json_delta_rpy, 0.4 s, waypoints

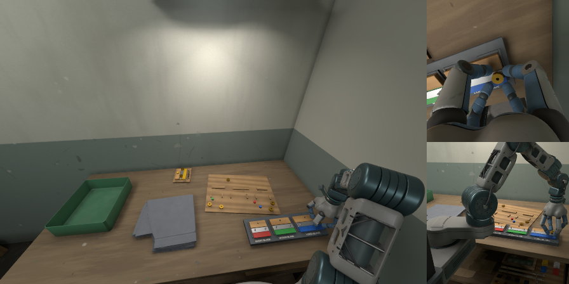R 369 -426 58, 0 0 -100, -90 -44 0, 34, tips 0 -27 157, 26 0 157, 0 26 157, -27 0 157. Base. Camera 28 151 772, 85 -10 -52, -12 -99 0

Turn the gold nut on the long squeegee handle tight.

{"arm": {"position": {"x": 0.5, "y": -0.3, "z": -0.1}, "rotation": {"roll": -0.1, "pitch": 0.1, "yaw": 54.3}, "thumb": {"thumb_x": 0.0, "thumb_y": -0.5, "thumb_z": 0.0}, "index": {"index_x": -0.1, "index_y": 0.0, "index_z": 0.1}, "middle": {"middle_x": 0.0, "middle_y": 0.2, "middle_z": 0.0}, "ring": {"ring_x": -0.2, "ring_y": 0.0, "ring_z": 0.1}}}
